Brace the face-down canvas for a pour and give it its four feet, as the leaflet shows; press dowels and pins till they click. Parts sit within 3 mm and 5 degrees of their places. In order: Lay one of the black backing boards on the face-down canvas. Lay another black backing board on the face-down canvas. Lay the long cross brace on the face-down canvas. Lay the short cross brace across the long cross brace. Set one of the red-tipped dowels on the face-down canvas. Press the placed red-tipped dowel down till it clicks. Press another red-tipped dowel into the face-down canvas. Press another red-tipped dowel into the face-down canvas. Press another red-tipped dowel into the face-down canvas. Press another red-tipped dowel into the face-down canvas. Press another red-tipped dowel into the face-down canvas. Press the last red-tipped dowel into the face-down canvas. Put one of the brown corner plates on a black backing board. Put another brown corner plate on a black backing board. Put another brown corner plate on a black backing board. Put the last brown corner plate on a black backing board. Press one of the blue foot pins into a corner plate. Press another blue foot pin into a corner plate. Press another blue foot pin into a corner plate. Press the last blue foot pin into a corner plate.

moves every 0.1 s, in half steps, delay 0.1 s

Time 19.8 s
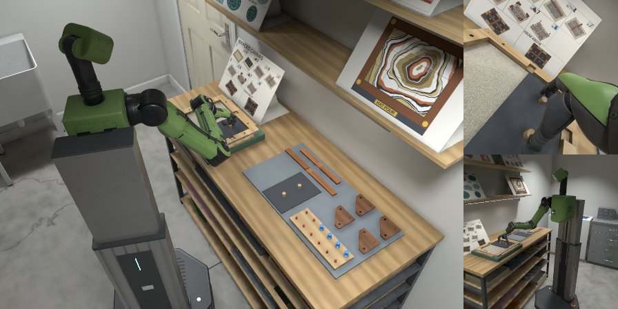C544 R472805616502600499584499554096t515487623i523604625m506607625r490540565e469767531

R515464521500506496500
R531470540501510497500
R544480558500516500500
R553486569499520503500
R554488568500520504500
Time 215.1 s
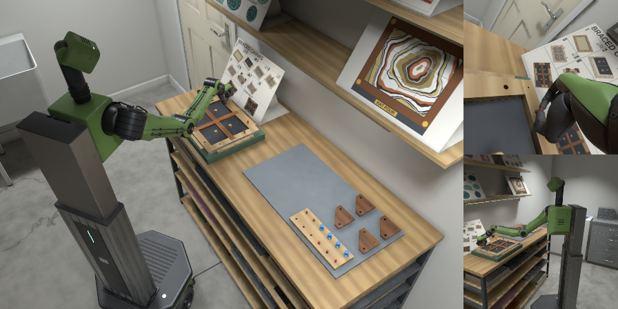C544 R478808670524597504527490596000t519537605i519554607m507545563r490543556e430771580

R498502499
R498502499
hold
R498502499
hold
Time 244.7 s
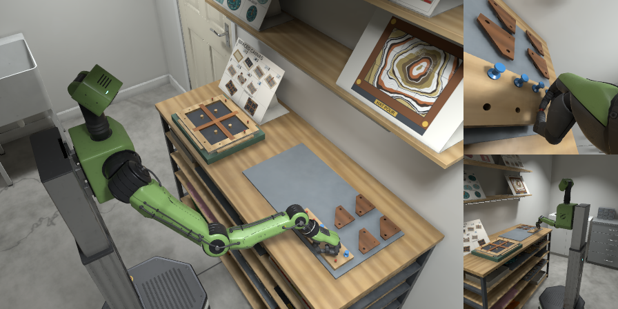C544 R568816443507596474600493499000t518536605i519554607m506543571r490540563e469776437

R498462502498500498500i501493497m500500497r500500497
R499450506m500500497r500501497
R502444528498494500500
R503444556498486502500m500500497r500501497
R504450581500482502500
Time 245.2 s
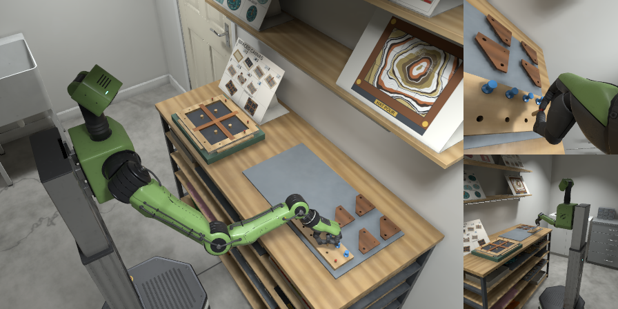C544 R568804448508596473600492503000t518536605i519554608m506544566r490541558e471774437

R502456591502478502500
R500460592502478500500m500501498r500501499
R500462582502480500500
R500476549502488500500
R500492518
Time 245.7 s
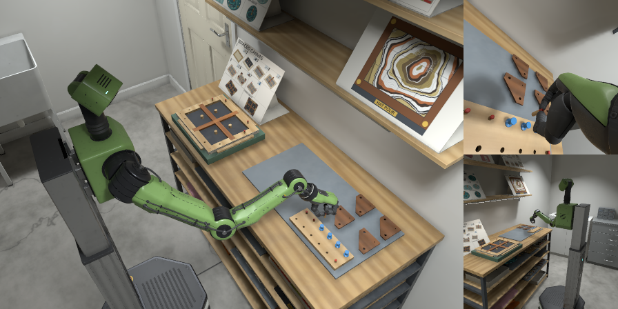C544 R569793470513596476597492521000t518536605i519554608m506545563r490543556e474772450

hold
hold
R500500502 B500500502
B499500507
B497500515
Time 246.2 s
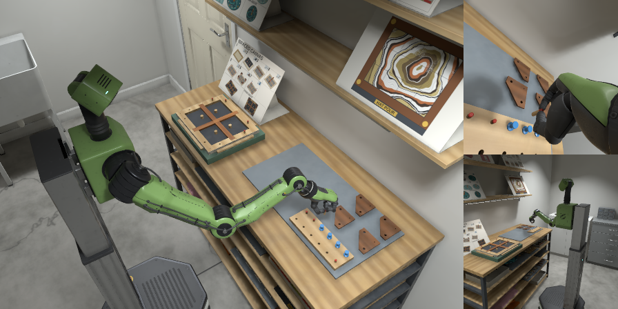C544 R569793472513596477597492522000t518536605i519554608m506545563r490543556e475771451

B496500524
B495500532
R498500502 B494500539
B492500546
R500500502 B491500552
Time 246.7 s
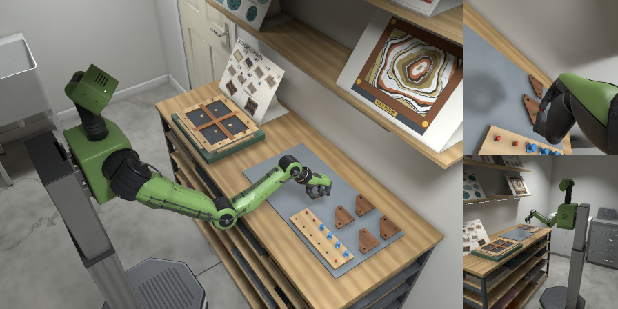C544 R566793493516596478594492533000t518536605i519554608m506545563r490543556e475771460

B490499558
R498498502 B490499564
Ri502492495r500501500 B489499568
B488499571
B487499575
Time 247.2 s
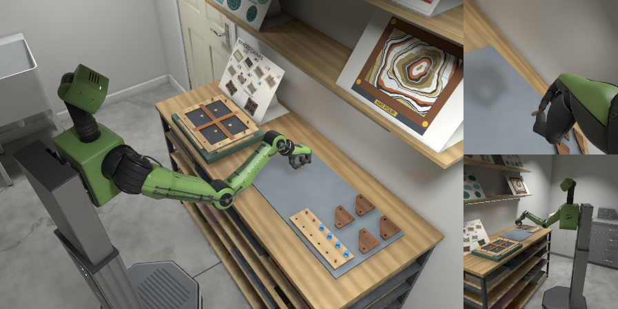C544 R553793535520596483583492555000t518536606i520553608m506545563r490543556e473771481

B487499579
B487499581
R499500502500498500500 B487499582
R499500502 B487499582
R499500502500500500500 B486499582
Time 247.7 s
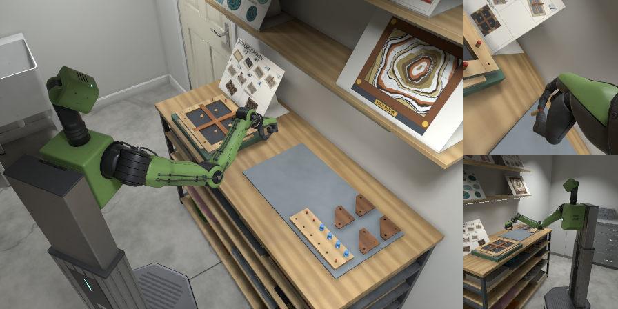C544 R523793583525596490563492578000t518536606i521553608m506545563r490544556e462771507

B486499580
R498498499 B487499578
B488499576
B488499572
B489499568
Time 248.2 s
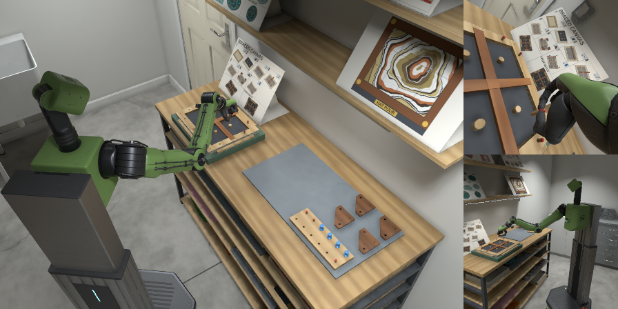C544 R475793621527596498534492594000t518536606i521553608m506545563r490544556e441771531

B490499563
R500500500 B490499558
B491499551
R502500499 B493499545
B494499538
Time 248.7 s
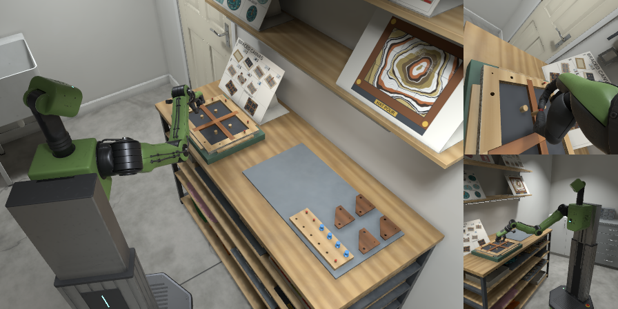C544 R442793636527596503515492599000t518536606i521553608m506545563r490544556e427771540

B495499530
R500500500 B496499523
B498499515
R502500499 B499499507
Rt502507497
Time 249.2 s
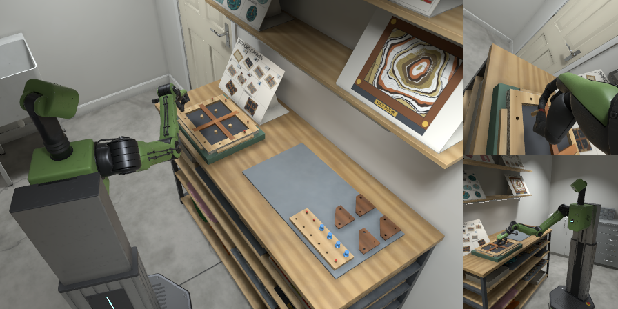C544 R426793640527596506506492599000t518536606i521553608m506545563r490544556e418771544

hold
hold
hold
R499520503502502504500 B500500500
R497538504503504505500
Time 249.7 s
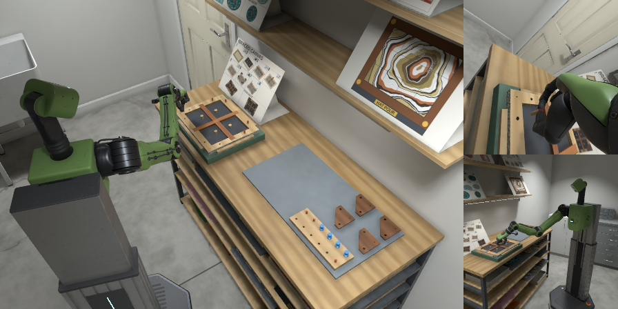C544 R426793640526596506506492599000t518535606i521553608m506545563r490544556e418771544

R499540503
R498530501501500502500
R499518498
hold
R500498500
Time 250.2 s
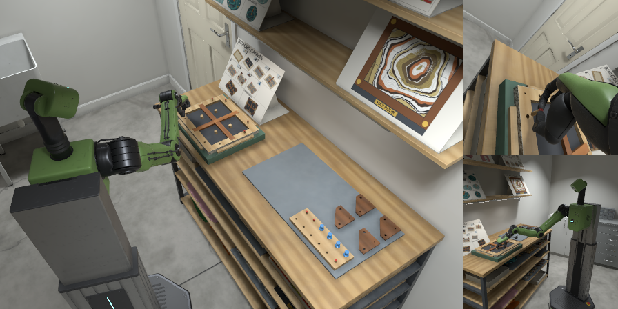C544 R426801640524597507508491599000t518535606i521553608m506545563r490544556e418774542

hold
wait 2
R501506502
R503512501
R502514499
R502512499
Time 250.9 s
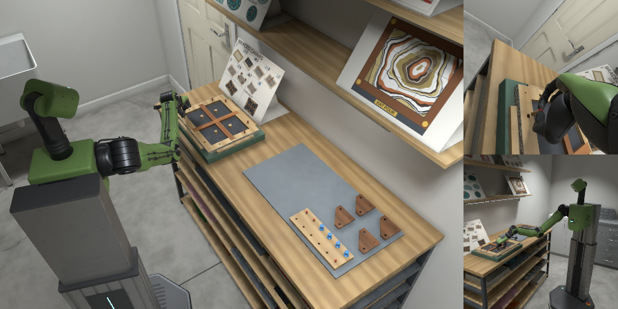C544 R426803641524597507508491599000t518535606i521553608m506545563r490544556e418774542

R500510500
R498508501t503507498
R500508500
R500508500
hold
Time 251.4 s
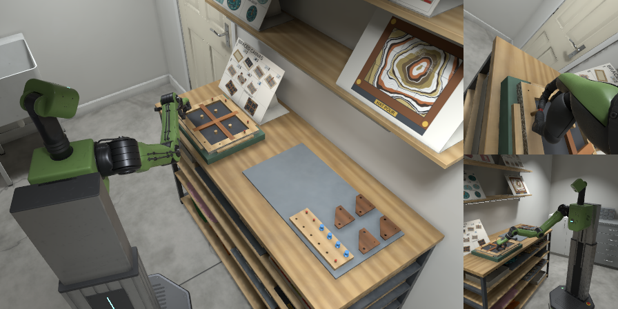C544 R426805641524597507508491599000t520535606i521553608m506545563r490544556e418774541

hold
hold
R499506498t502512494i501488492r500499501
R498510496t502519489i502483487
R499512498
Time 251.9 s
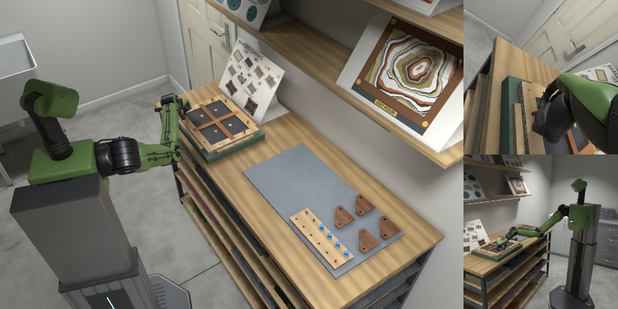C544 R426806641524597507508491599000t520536606i519553608m506545563r490543556e418775541

R502514499t502520489r500500499
R502518499i504482488
R502522499
R504524498497500499500
R504526498
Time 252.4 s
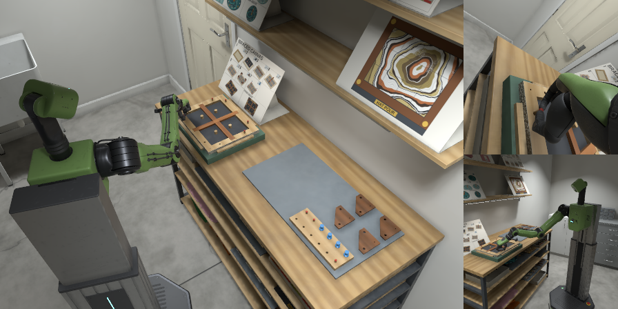C544 R426807640523597508508490599000t519536606i519554608m506545563r490543556e418775541

R504524498
R504518498
R504510498
R502506499
R500502500
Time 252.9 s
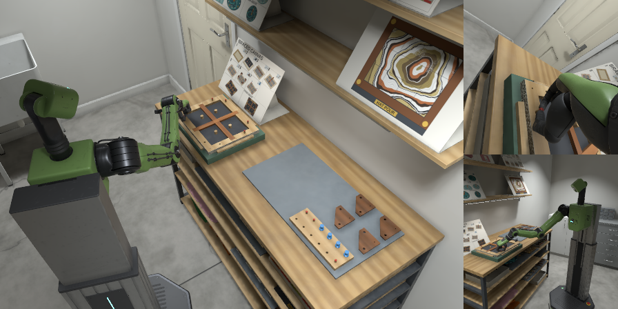C544 R426808640523597507508491599000t519537606i519554608m506545563r490543556e418775541

R500500500i505481486
hold
R500500500
Rt502517490i504483487
Rt502513493i503486490m500501499r500501500
Rt501508496i502491494r500501499
Rt500503499i500497498m500500499r500500499
Rt500499500i500501500m500499501r500499500
R500500500t500498500i500502500
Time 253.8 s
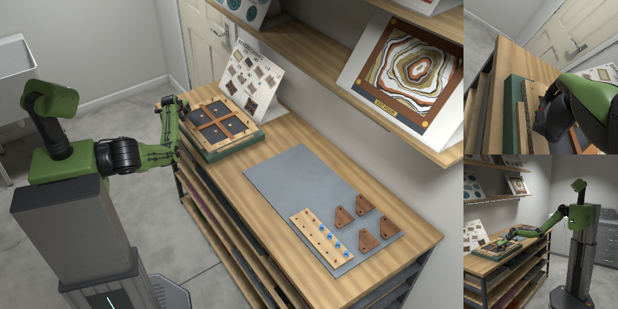C544 R426808640523597507508491599000t519536606i519554608m506545562r490543555e418775541

Rt500496501i500503500
Rt500496501i499504500
Rt499493500i498509500m500499505r500499505
Rt499497499i499507499m500499507r500497506
Rt499499499i500504499m500499507r500497507
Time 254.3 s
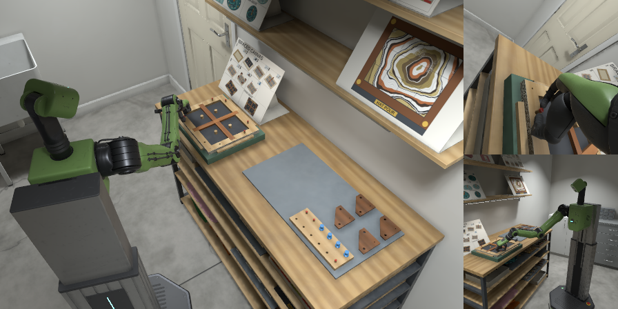C544 R426808640524597507508491599008t518529607i518562609m506544566r490542558e418775541

Rm500500506r500499506
R500498500
R500492500m500501503r500501503
R500486500
R498488501m500500501
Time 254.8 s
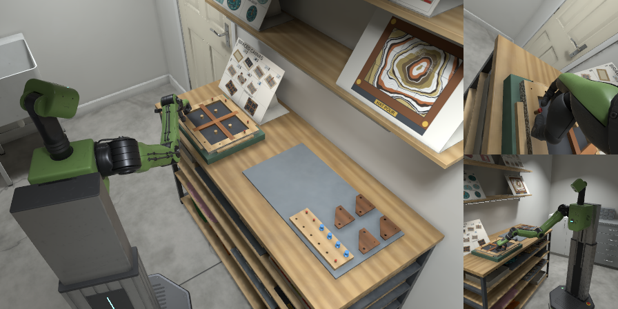C544 R426806640524597507508491599009t518530606i518564608m506544574r490540566e418775541

hold
hold
hold
R500492500
R502480499
R506472499501500497500
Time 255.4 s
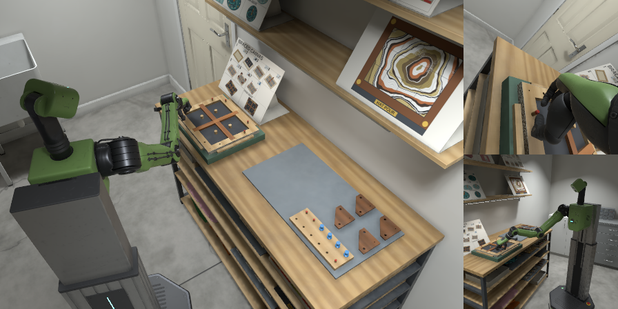C544 R426804640524597506508491599009t518530606i518564608m506543574r490540566e418774542

R513468500501502497500
R534476500499508498500
R557486502497514499500
R573494498497518499500
R572494496499516498500
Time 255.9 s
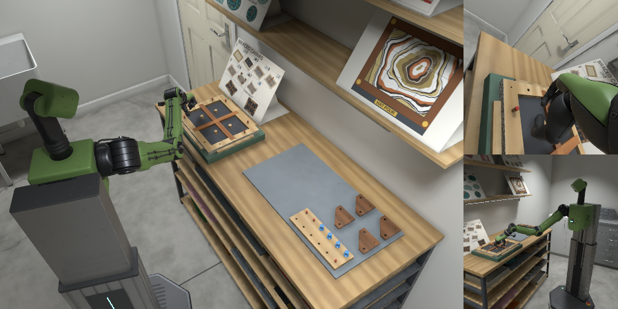C544 R437798640526596503517492598009t518530606i518564608m506543574r490540566e423770543

R546496496499510498500
R515496499
hold
hold
hold
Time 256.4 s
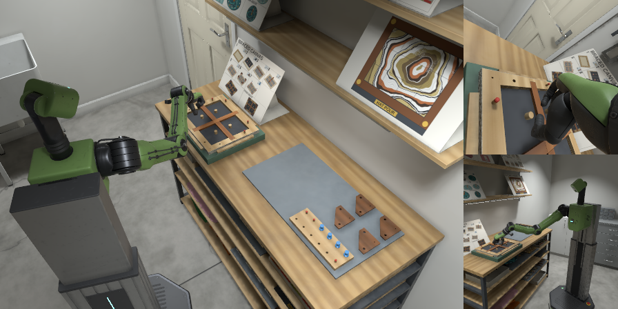C544 R443798640527596502521492597009t518530606i518564608m506543574r490540566e426769544

B501500496
B502500490
B503500482
B505500474
R503502498 B507500467
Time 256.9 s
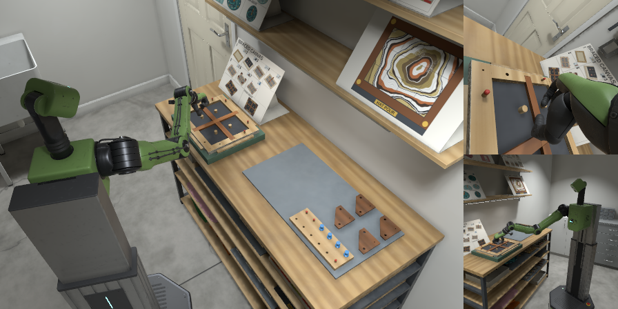C544 R450798638527596501525492597009t518530606i518564608m506543574r490540566e428769542

B508500461
B509500455
R500498500 B510500449
B511499443
R502500499 B512499437
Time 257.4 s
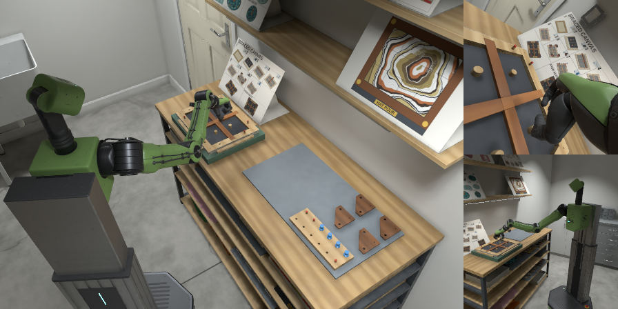C544 R479798625527596496541492591009t518530606i518564608m506543574r490540566e440769535

B513499434
B514499430
R500500500500500500500 B515499426
B516499422
B516499420
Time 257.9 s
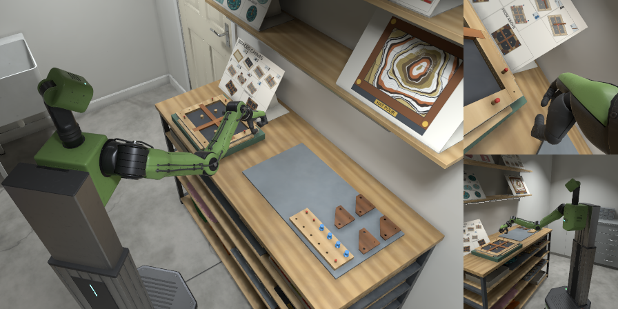C544 R524798590524596488566492575009t518530606i518564608m506543574r490540566e461769515

B516499419
R501498498 B516499418
B516499417
B516499417
B516499419
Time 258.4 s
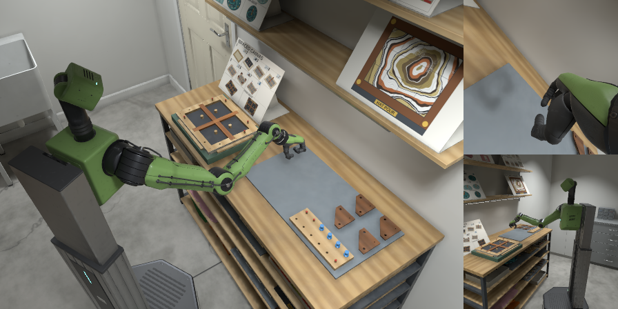C544 R555798547520596482584492553009t518530606i518564608m506543574r490540566e473769495

B516499420
R498500500 B516499422
B515499425
B514499429
B513499434
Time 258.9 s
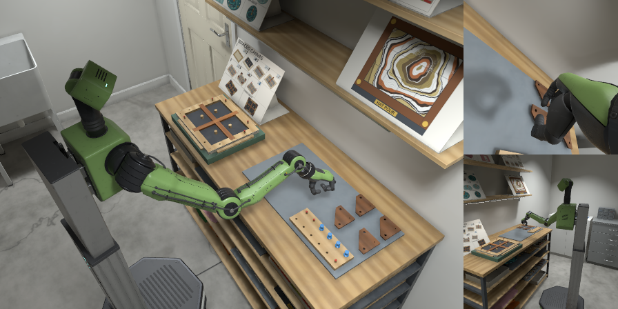C544 R573798495514596477596492526009t518530606i518564608m506543574r490540566e479769469

B512499438
B511499444
B511499449
R500498502 B509499455
B508499462
